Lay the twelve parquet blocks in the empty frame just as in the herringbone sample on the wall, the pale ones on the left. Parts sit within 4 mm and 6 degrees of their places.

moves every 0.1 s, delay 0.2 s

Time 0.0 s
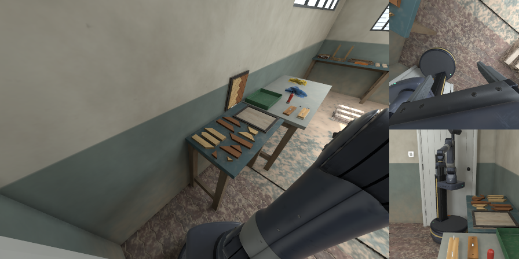C541 R625616311500600500600500504110e557529269

hold
B500498501
B502494504
B504488507
B506482511
B507475514
B509470518
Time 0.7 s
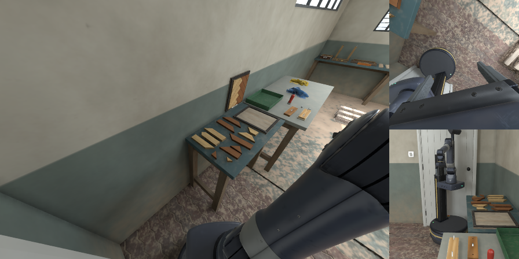C541 R625616311500600500600500504110e556529269

R501500500 B511465521
B513459525
B514454527
B516450530
B517446533
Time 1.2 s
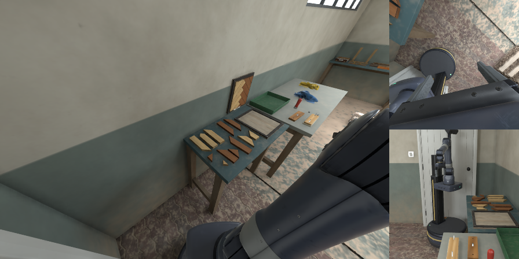C541 R625616311500600500600500504110e555529268

B519442535
B519440536
B520438537
B521435539
B522434540
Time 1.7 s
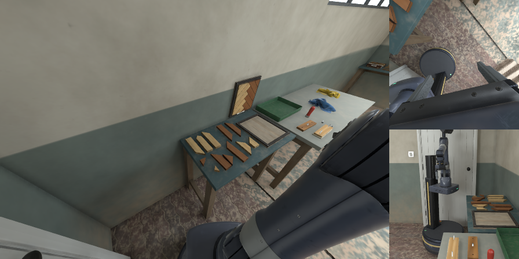C541 R625616311500600500600500504110e554529268

B523431542
B523431542
B523431542
B523431542
B522432541
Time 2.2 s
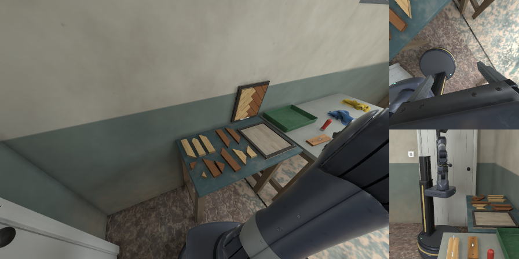C541 R625616311500600500600500504110e553529268

B521435539
B521436539
B520438537
B519442535
B518445533
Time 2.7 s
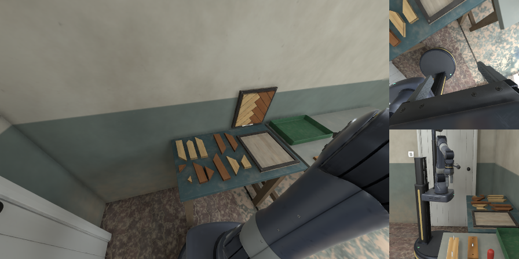C541 R625616311500600500600500504110e553529268

B516449530
B514454527
B513459525
B512463523
B510468520
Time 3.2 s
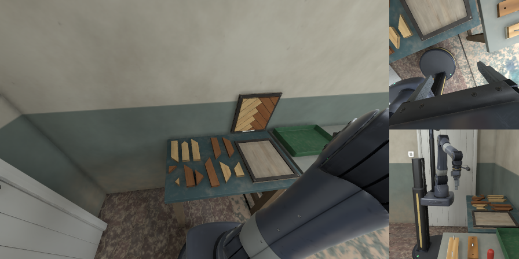C541 R625616311500600500600500504110e554529268

B507475515
B506480512
B504486508
B502492505
hold
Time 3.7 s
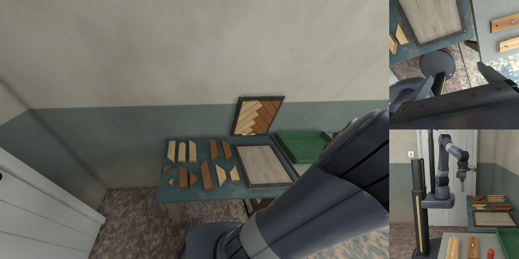C541 R625616311500600500600500504110e556529269

hold
hold
hold
R494500502500500500460
R485500505500500500460
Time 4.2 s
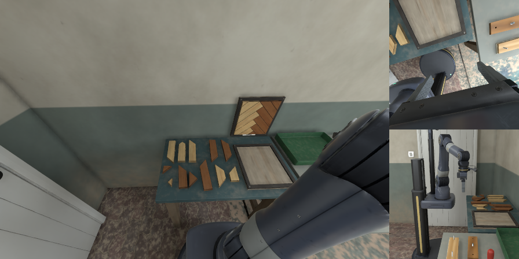C541 R625616311500600500600500504110e557529269

R472499510501500500460
R459499515502500500460
R448500519502500500466
R441500521
R438501522502501500500
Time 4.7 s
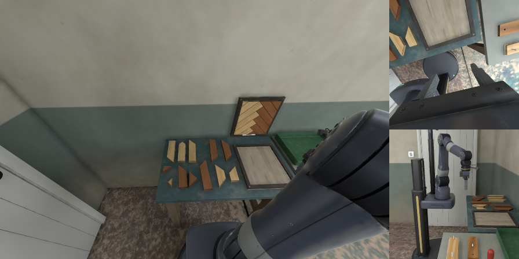C541 R610616316501600501600499504076e550528266

R437504523
R438510523502500501500
R439517522502500501500
R437525523503500501500
R437530523
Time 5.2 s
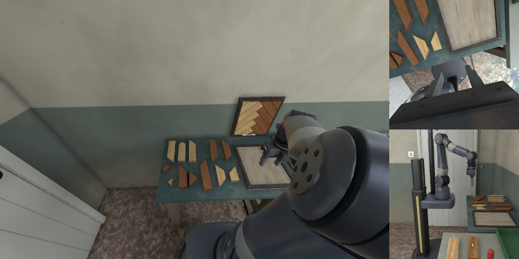C541 R577619328501600504600499503056e539526259

R438536523502501501500
R438540523502501501500
R437543524503500501500
R437545524
R438544523502500501500
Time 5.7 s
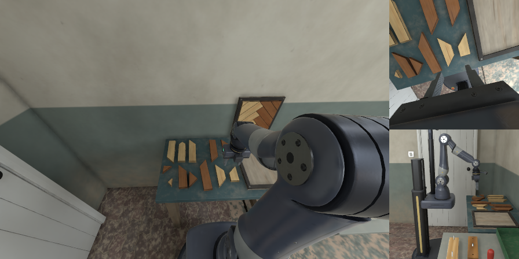C541 R542638341501600508600499502056e539527267

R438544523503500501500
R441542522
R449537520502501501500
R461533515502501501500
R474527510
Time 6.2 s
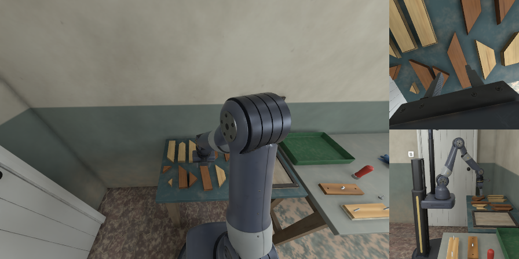C541 R510661353501599511600498502056e527535294

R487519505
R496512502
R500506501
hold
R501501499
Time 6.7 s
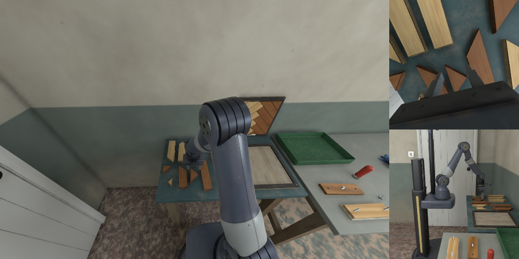C541 R500673356501599513600499501056e518543306

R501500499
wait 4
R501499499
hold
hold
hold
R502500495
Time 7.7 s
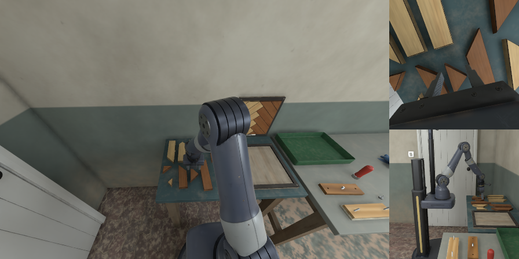C541 R500673356501599513600499501056e518544307

R502501490
R503501485
R503502483
R502502488501501501500
R501502494
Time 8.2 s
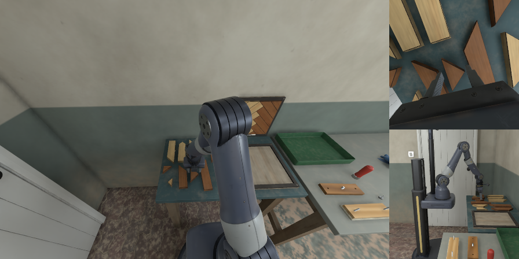C541 R501674352501599513600499501056e518543305

R501503498500500500500
R501505499
R501507499
R500508499
R500506500
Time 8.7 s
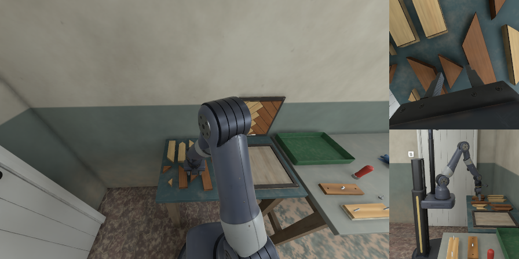C541 R501676349500599513600500501056e517543305

R501502500500500500481
hold
hold
hold
R500497500
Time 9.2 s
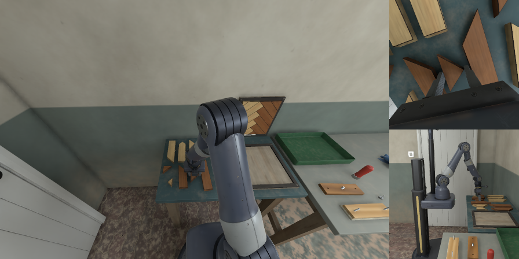C541 R501678349500599513600500501048e516544307

R500485499
R502472499
R508468502500499500500
R516474505500497500500
R529483510500495500500
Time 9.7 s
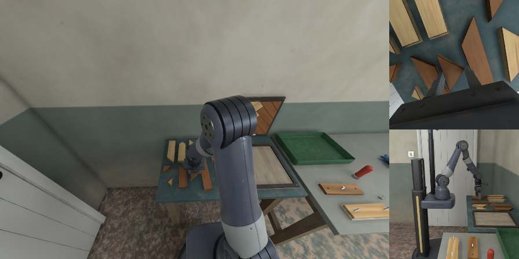C541 R501670349500599513600500501048e519541302

R543491515500493500500
R556496521500490500500
R564499523500489500500
R567500523500489500500
R567500524501488499500
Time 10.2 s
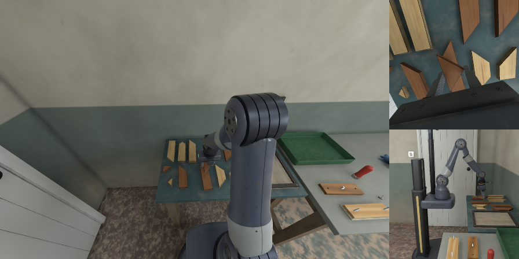C541 R523664358498599513599500515048e530537299

R567500524501488499500
R567500524500488499500
R567500524500488500500
R566500524500489500500
R566500524500489499500
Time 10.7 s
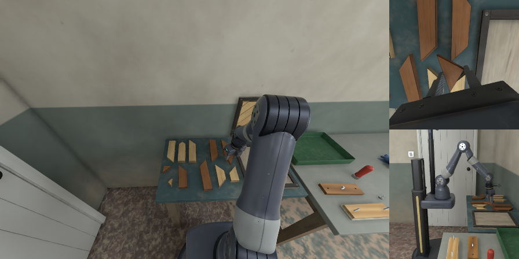C541 R560664371495599512593501536048e548542307

R566499524500488499500
R567499524501488499500
R567500524501489499500
R567500524500489500500
R566500524500488500500
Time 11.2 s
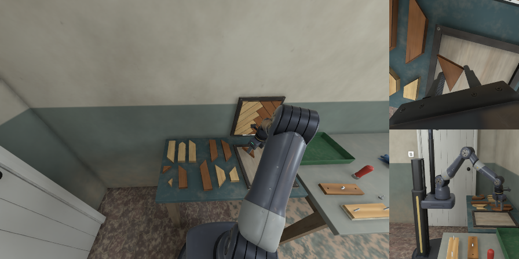C541 R596664384492599511583501555048e567554316

R561503522501489499500
R554505520501491499500
R541507515501493499500
R529509511501495499500
R514507506
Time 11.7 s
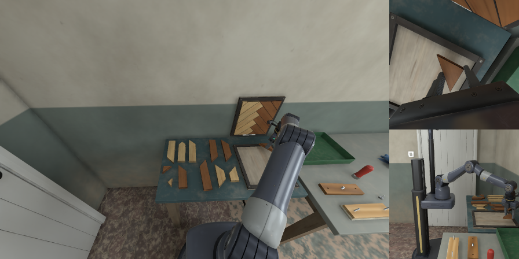C541 R629666396490599509571501571048e586579324

R504504502
R500501500
R499501499
hold
hold
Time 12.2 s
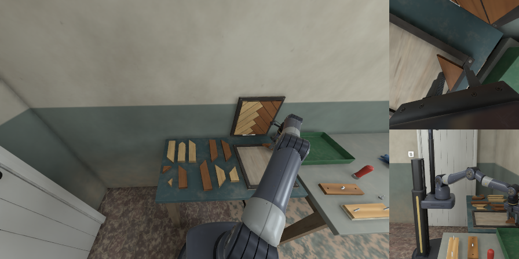C541 R634669398490599509568500573048e591592326

hold
hold
hold
R498498499
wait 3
R499499499
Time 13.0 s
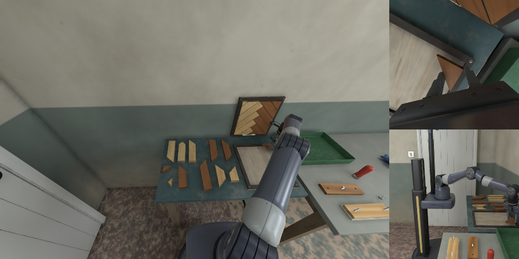C541 R634669398490599509569500573048e591591326

R498501499
R498503499
R498504499
R499505499
R499505499
R500505499
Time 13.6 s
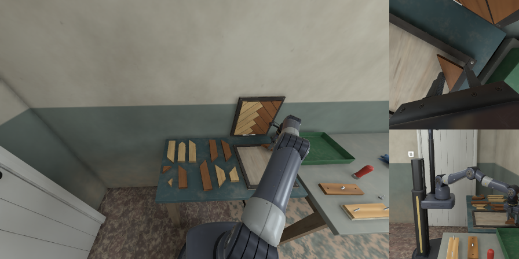C541 R633671398490599509569500573048e590591327

R500504499
R501504500
R501504500
R501504501
R502501502
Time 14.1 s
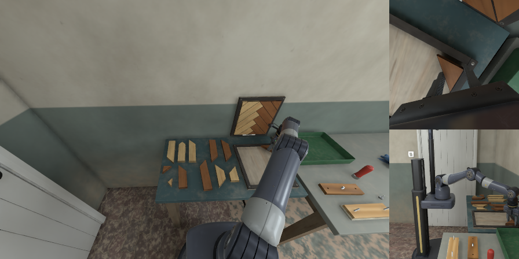C541 R634674398490599509569500573048e591593327

R502500502
hold
hold
hold
hold
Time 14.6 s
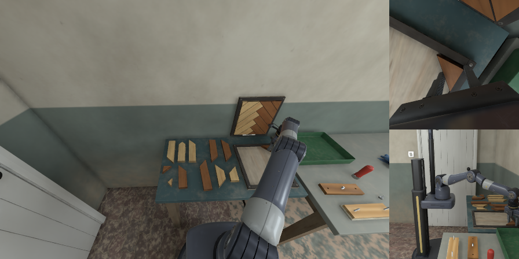C541 R635675399490599509569500573048e591596328

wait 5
R500499501
R500499502
R500499502
hold
R500499500
hold
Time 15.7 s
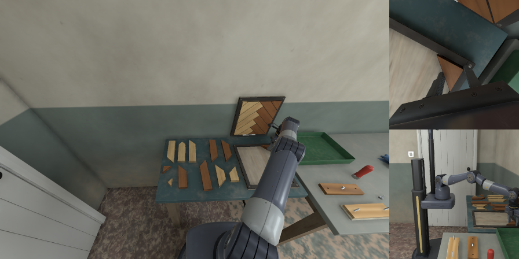C541 R635675400490599509568500573048e591598328

hold
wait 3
R501498500
hold
hold
R501499499500500500511
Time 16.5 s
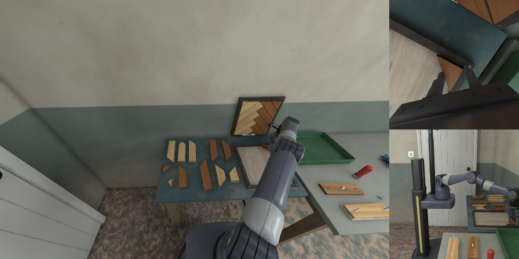C541 R635675400490599509568501573048e592599328

hold
hold
hold
hold
hold
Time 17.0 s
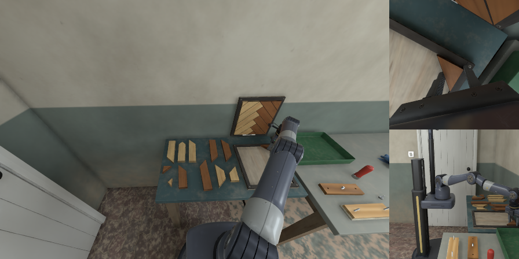C541 R635675400489599509568501573048e592600328

hold
hold
hold
R499491499
R498481499500500500477
R491478496500501500500
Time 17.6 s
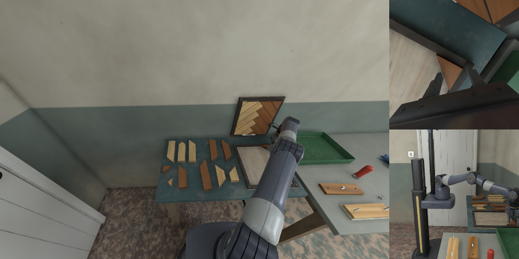C541 R635675400490599509568501573059e592600328

R482480493500502500500
R469485488500504499500
R456491483499506499500
R446496479499507499500
R440499476499508499500
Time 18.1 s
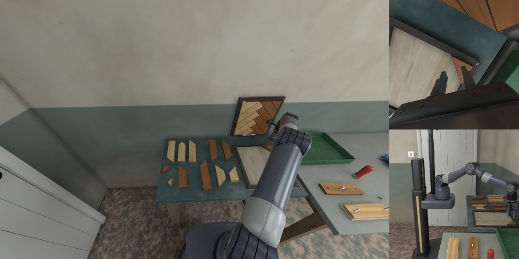C541 R625666397491599509572500570036e587583326

R437499474498509499500
R437499474498509500500
R437500475498508500500
R438500475498508500500
R438500475498508500500
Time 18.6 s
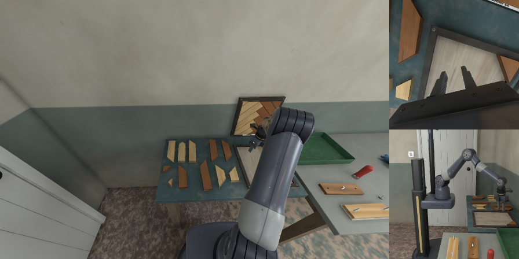C541 R592665385494599508582500557036e569558319

R438500475499508500500
R438500476499508500500
R437499476498509500500
R438499476498509500500
R438500476498508500500
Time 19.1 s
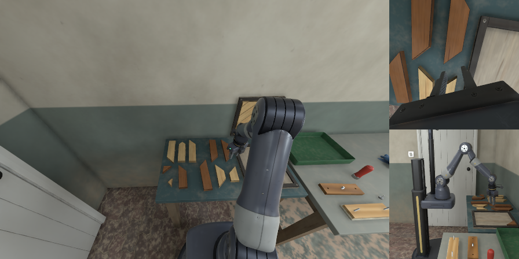C541 R558665372497600507590500544036e551545312

R439500476498508500500
R439500477498509500500
R439499477499509500500
R440499477499508500500
R439499477498508500500
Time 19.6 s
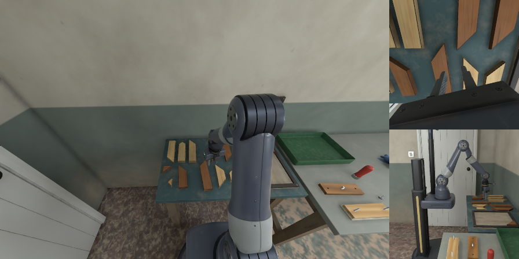C541 R524665359499600504596500528036e533540305

R437500476498509500500
R438500476498509501500
R438500477498508501500
R441503478498508501500
R447508480499507501500
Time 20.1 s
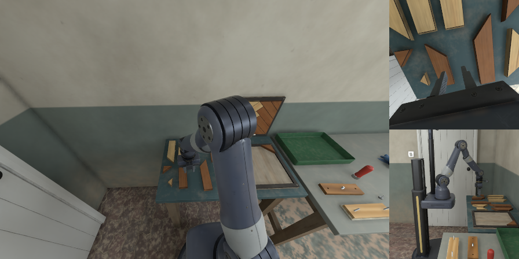C541 R490665346500600502599499513036e517540300

R457513484499506501500
R470515490499504500500
R483513495499503501500
R494510498
R500506500
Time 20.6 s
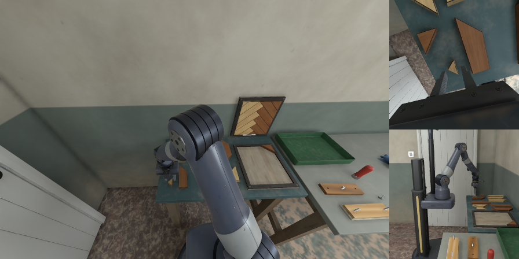C541 R467671337501600500600499502036e502545299

R500503500
hold
hold
hold
hold
hold
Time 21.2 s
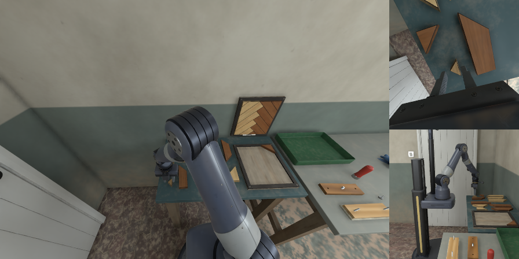C541 R465674337500600500600500501036e500547300

R502499500
hold
R502500500
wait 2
R501504499
R501508499
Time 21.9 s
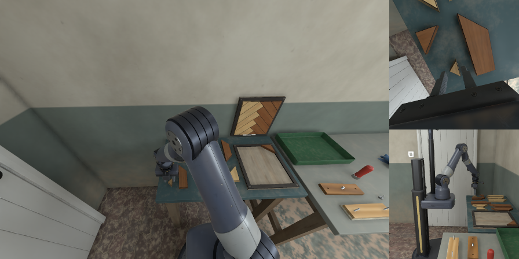C541 R466674337500600500600500501036e500547300

R501510499
R501509500
R501506500
R501502500500500500475
hold
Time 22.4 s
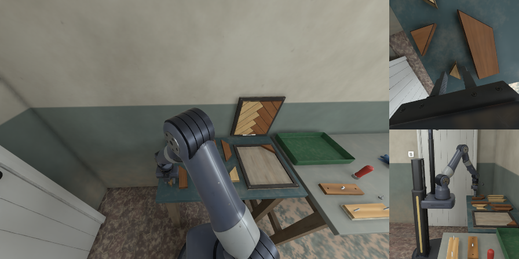C541 R466678337500600500600500501036e498549302

hold
hold
hold
hold
R501497499
R501484499
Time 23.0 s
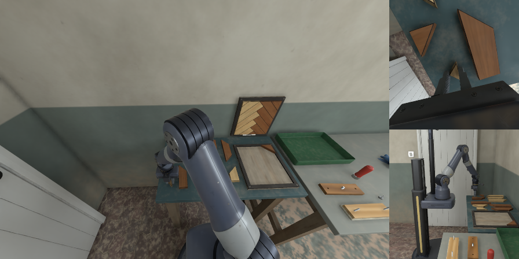C541 R466679337500600499600500501023e498549303

R502470500
R508468503500501500500
R515474508500503500500
R528483515500505500500
R542490522500508500500
